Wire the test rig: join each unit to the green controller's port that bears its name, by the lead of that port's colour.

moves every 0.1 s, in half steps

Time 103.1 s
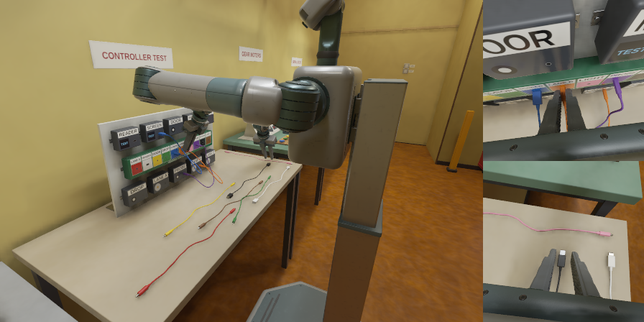C520 R544622609525587543588499452030e592523617 L432588538456586525548500587010e434506444

hold
hold
L504492495
L510486492
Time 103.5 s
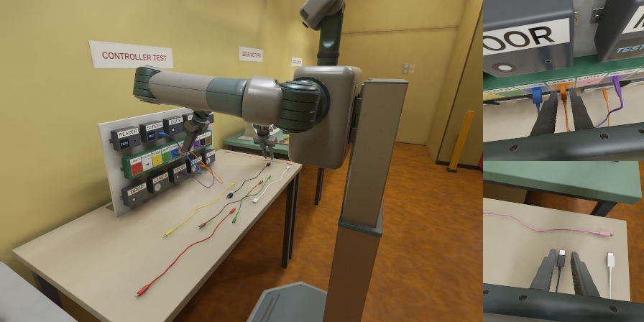C520 R544622609525587543588499452030e592523616 L433588537456586524548500587024e434506444

L522472486
L536456478500496500500
L551450468500488500500
L567456459500474500500
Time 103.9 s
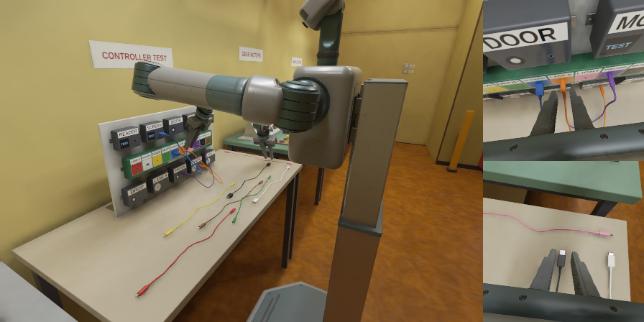C520 R544622609525587543588499452030e592523616 L438582535455586524546500589024e434502443

L574476453500460500500
L580504450500446500500
L580532450499438498500
L576550452499434498506
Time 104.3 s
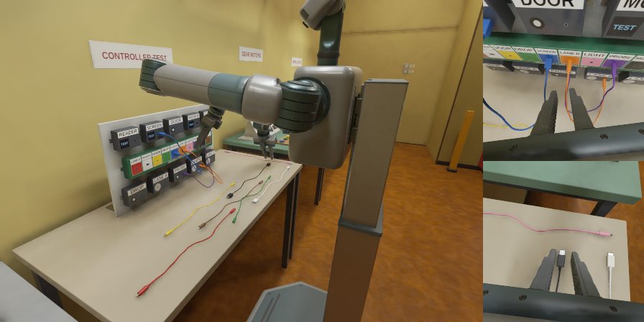C520 R544622609525587543588499452030e592523616 L449580528451586513525499597024e438501451

L573562453500434500500
L569566455498434501500e538548573
L568570458498434501500e541534571
L567572461500434500500e545524569
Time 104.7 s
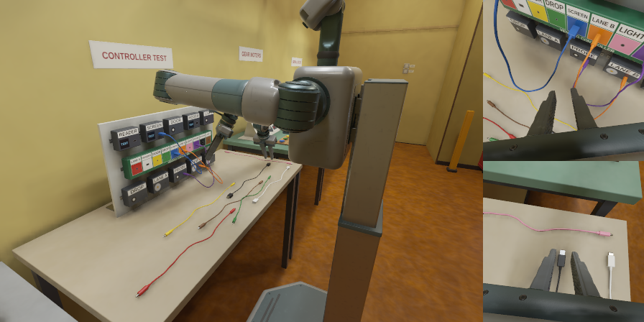C520 R544622609525587543588499452030e592523616 L461591520450587493486500599030e444509463

L568574463500432500500e544522565
L567576464500432500500e539538554
L568578465500432500500
L569580467502434499500
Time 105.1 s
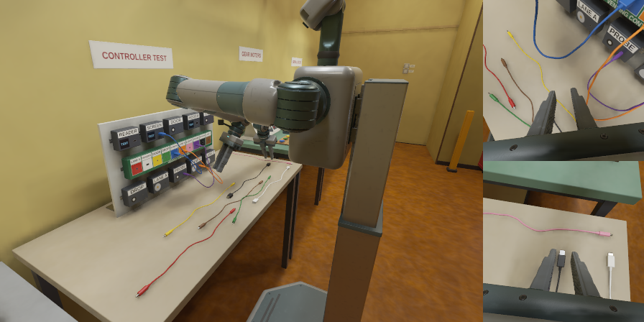C520 R544622609525587543588499452030e592523616 L474606514458586472445500583030e451515473

L567578468502436499500
L564576472502438499500
L555566475500446500500
L544550480500458500500
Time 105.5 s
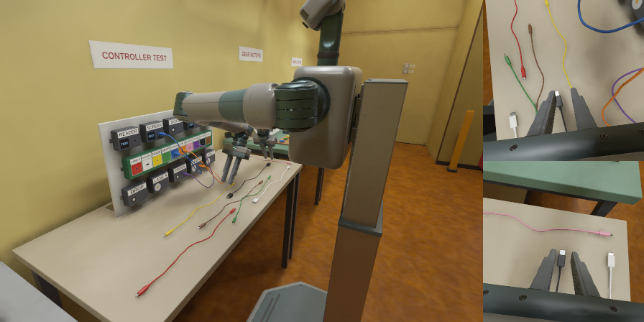C520 R544622609525587543588499452030e592523616 L485619509471587459419500558030e454528476

L527530487500474500500
L514514492
hold
hold
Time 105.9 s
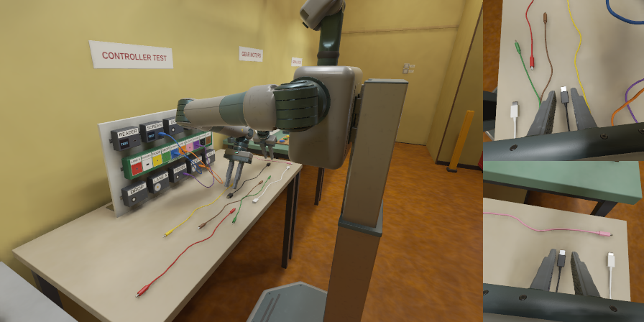C520 R544622609525587543588499452030e592523616 L488623508476586456412500548030e455532476

hold
R500508496 L499508494502502499495
R498520492 L496516489
R494534489501498502500 L493530483
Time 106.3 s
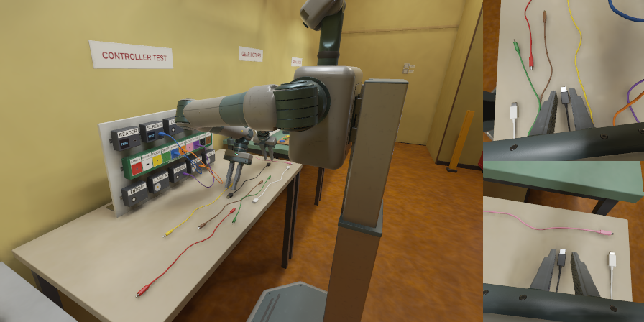C520 R544625609525587543588499452030e591523616 L488625507476587457413500549025e455533475

R494540489e471516497 L490536482500502500500
R496536493 L492536486
R499528494 L498530492
R500518496 L503520501
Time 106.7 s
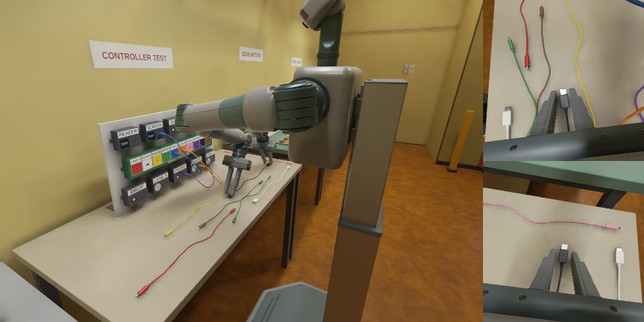C520 R543631608524587544588500453030e587526616 L486631505476587456413500549025e454537474

R501510497 L508512510
R500506500 L509504513
R501506497 L510500515
R501504497 L508498510
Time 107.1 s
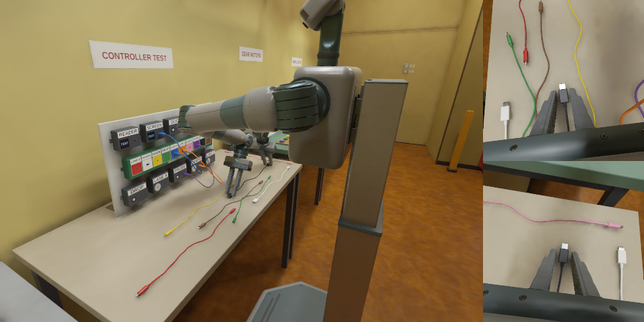C520 R543633608524587544588500453030e587527616 L488632508475587457413500550025e456538476

R501504497 L505498504
hold
L502500499
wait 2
L501498497
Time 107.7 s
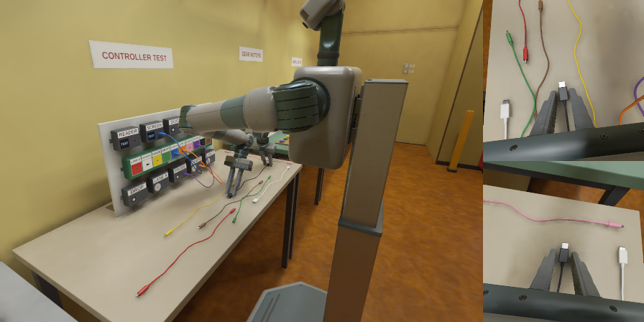C520 R543633608524587544588500453030e587527616 L488632508475587457413500550025e457538476

hold
R501498497502500499470 L501498497502500499475
hold
hold
hold
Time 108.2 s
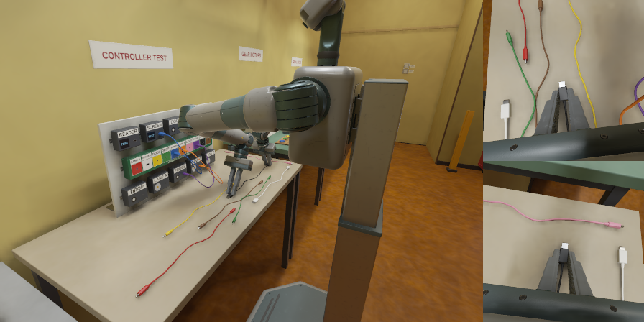C520 R543633608524586544588500453017e586527616 L488632508476587457413500550017e457538476

R501494497500498500500 L501494497
R501484497 L501484497500502500500
R494466497500492500500 L500464500500508500500
R482440496500482500500 L502436504500518500500
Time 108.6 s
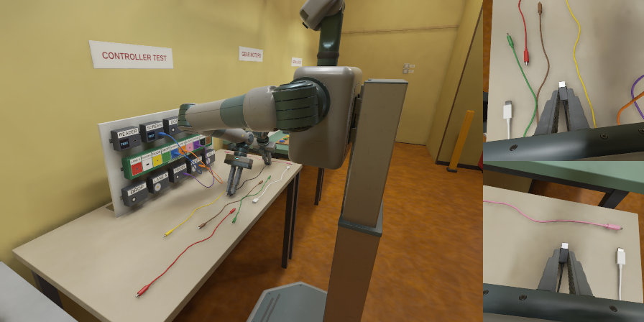C520 R542630608523586545590500456017e587527616 L488629508475587458414500552017e456537476

R462418493500468500500 L503406510500530500500
R442400490500454500500 L503382514498544501500
R423394485500444500500 L494370515498556501500
R411396478500438500500e482446501 L483368514498562501500e497432504
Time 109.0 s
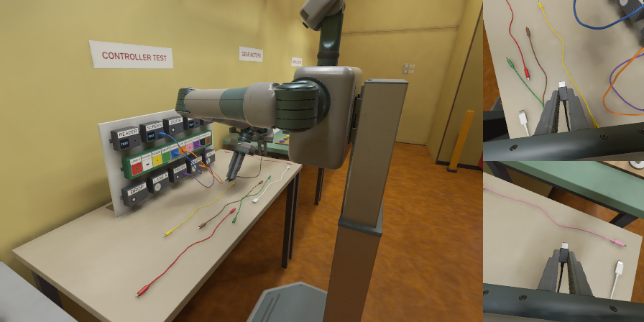C520 R532614607510587549598500481017e589520617 L488610511464587466431500573017e456523478

R399402469500434500500 L466372509498566501500e483390482
R389410460502434499500 L449380507500566500500e481366469
R383418452502434499500 L434388504501564502500e480346456
R380428443500434500500 L423398501500562500500e472374436
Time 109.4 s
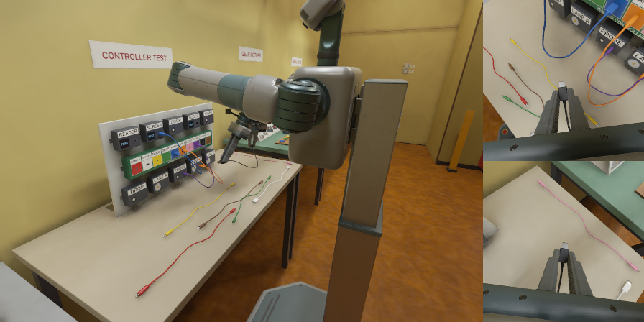C520 R513599600491587549598499520017e582511616 L479590513454587482464500593017e452502473

R376436436500436500500 L416408500500560500500
R377444428501440502500 L411418503500558500500
R374452420501442502500 L411426508500554500500
R374458416498444501500e417468477 L414432513499552503500
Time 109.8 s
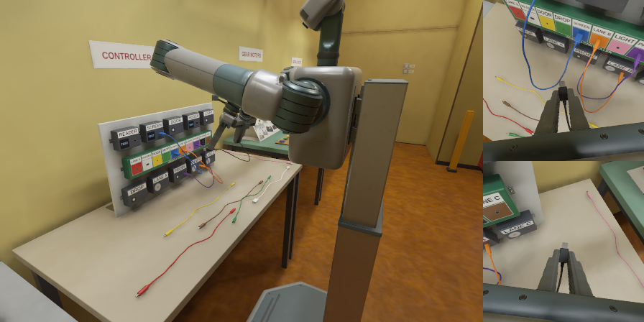C520 R492590588474586543585499553017e570504614 L464576514451587498497500600017e445488458

R376464415498446501500e415470474 L420434521501552502500e463474411
R377468417498446501500e416472471 L423436526501552502500e465486414
R382476421499448503500e421482468 L428438530501550502500
R388486429501450502500 L433440532501548502500
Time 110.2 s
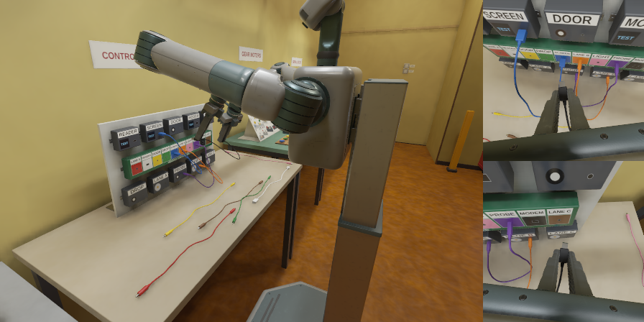C520 R471586575462587533565499576017e555499609 L451566519452587513526500596017e439483444

R404498445500458500500 L442444532501544502500
R424508466500466500500 L451452527501538502500
R447512483498478501500 L463462520500528500500
R468514495499488503500 L476476511500518500500
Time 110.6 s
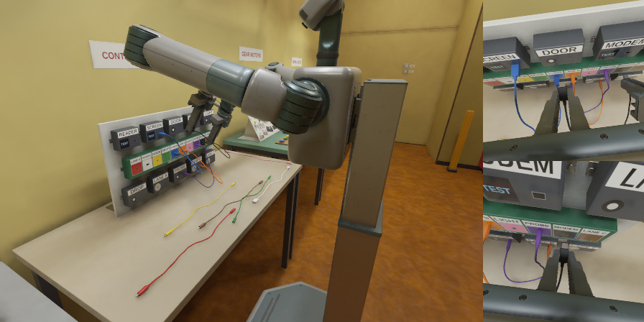C520 R458587570457587525549499587017e547499606 L443558524456587523546500589017e437481435

R484510500 L489486504
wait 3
L501498497
hold
hold
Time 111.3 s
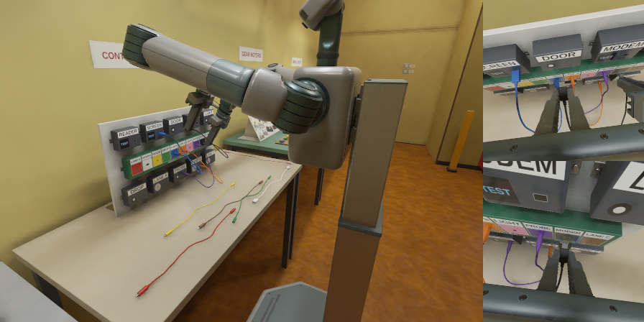C520 R457589570456587524548500588017e547501606 L441557525456587524548500588017e436481433

R498496501
R495494503
R491494505500498500500
R491494505
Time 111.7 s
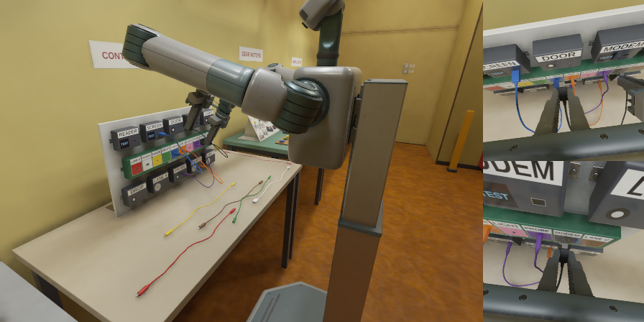C520 R455588571456587524548500588017e547501606 L441557525456587524548500588017e436481433

R491496505
R488496507
R483498507
R480498509
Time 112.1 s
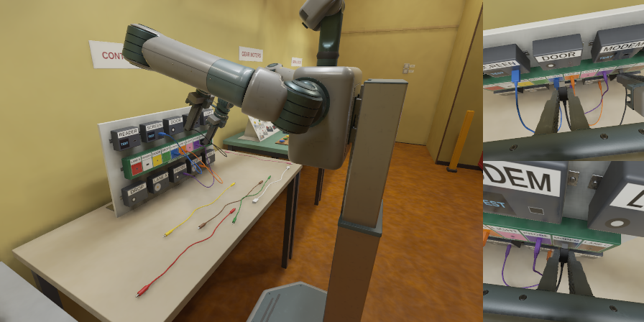C520 R453588572457587524547500588017e546501605 L442557525456587524548500588017e436481433

R476496511
R471498514
R472498515
R472498515
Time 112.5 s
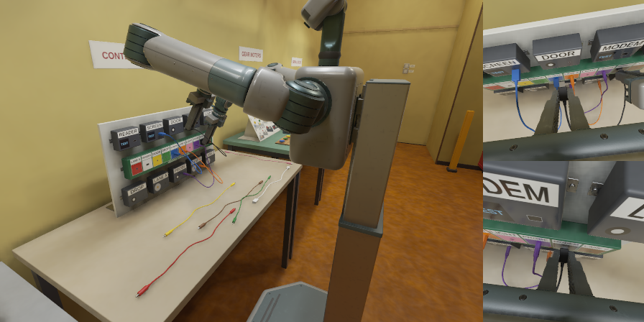C520 R452588573458588523547500588017e545501605 L442557524456587524548500588017e436481433

hold
R484498509
R495498503
R500498500
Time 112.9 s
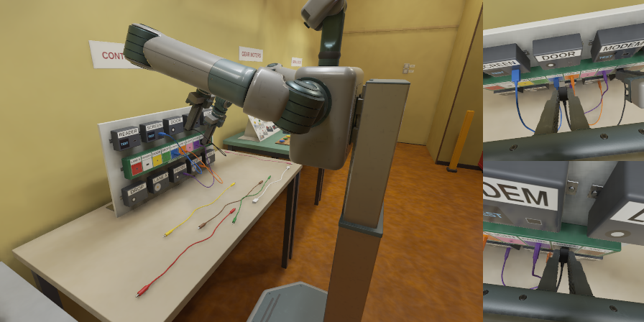C520 R451588573458587523548500588017e545501605 L442557524456587524548500588017e436481433

R505498497
R506498494e503494501
Re500498500
hold
